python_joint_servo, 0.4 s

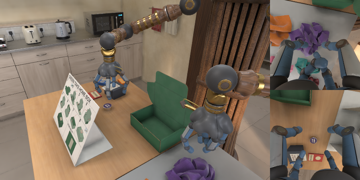R joints 56 67 -87 104 67 -97 89, 666 -291 981, 1 0 -100, 73 -69 1, 120, tips 0 -71 179, 70 0 179, 0 69 179, -69 0 179. L joints 57 68 -90 107 69 -97 95, 646 286 981, -1 1 -100, -69 -73 0, 0, tips 0 45 179, 45 0 179, 0 25 114, -5 0 175. Torso joints 423. Base. Camera 1117 470 1487, -55 -67 -50, -77 64 -1
right.servo_j([0.976, 1.166, -1.526, 1.813, 1.174, -1.700, 1.558])
right.gripper.move(0.120)
right.move_thumb(0.000, -0.071, 0.179)
right.move_index(0.070, 0.000, 0.179)
right.move_middle(0.000, 0.069, 0.179)
right.move_ring(-0.069, 0.000, 0.179)
left.servo_j([0.992, 1.189, -1.564, 1.864, 1.201, -1.698, 1.665])
left.gripper.move(0.000)
left.move_thumb(0.000, 0.045, 0.179)
left.move_index(0.045, 0.000, 0.179)
left.move_middle(0.000, 0.025, 0.114)
left.move_ring(-0.005, 0.000, 0.175)
torso.move(0.423)
base.move(0.000, 0.000, 0.000)

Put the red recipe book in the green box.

right.servo_j([1.037, 1.185, -1.558, 1.779, 1.186, -1.654, 1.278])
right.gripper.move(0.139)
right.move_thumb(0.000, -0.081, 0.178)
right.move_index(0.082, 0.000, 0.178)
right.move_middle(0.000, 0.082, 0.179)
right.move_ring(-0.081, 0.000, 0.179)
left.servo_j([0.992, 1.189, -1.564, 1.865, 1.200, -1.697, 1.665])
left.move_thumb(0.000, 0.046, 0.180)
left.move_middle(0.001, 0.025, 0.114)
left.move_ring(-0.005, -0.001, 0.175)
